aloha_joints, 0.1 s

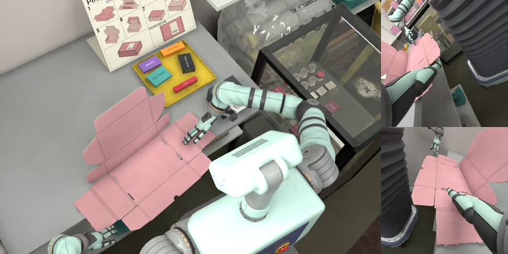R joints 44 48 -51 93 117 -84 -2, 394 -148 870, -40 -5 -91, 26 95 -17, 21, tips 46 87 62, 22 121 81, -3 122 92. L joints -22 46 12 120 106 -98 -34, 236 368 845, -5 10 -99, -33 94 11, 23, tips 47 -87 63, 23 -119 82, 3 -127 89. Torso joints 301. Base. Camera -184 380 2340, 39 -30 -87, -50 -86 7
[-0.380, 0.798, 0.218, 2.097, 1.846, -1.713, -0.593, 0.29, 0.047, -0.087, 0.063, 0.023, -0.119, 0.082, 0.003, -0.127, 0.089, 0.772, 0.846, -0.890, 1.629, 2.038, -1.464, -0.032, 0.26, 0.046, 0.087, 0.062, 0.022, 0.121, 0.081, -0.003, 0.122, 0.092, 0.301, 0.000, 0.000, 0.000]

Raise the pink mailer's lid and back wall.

[-0.314, 0.822, 0.192, 2.043, 1.857, -1.718, -0.584, 0.30, 0.047, -0.087, 0.063, 0.022, -0.120, 0.081, 0.003, -0.129, 0.085, 0.791, 0.838, -0.922, 1.609, 2.029, -1.489, 0.011, 0.07, 0.047, 0.088, 0.063, 0.022, 0.121, 0.081, -0.007, 0.098, 0.105, 0.300, 0.000, 0.000, 0.000]
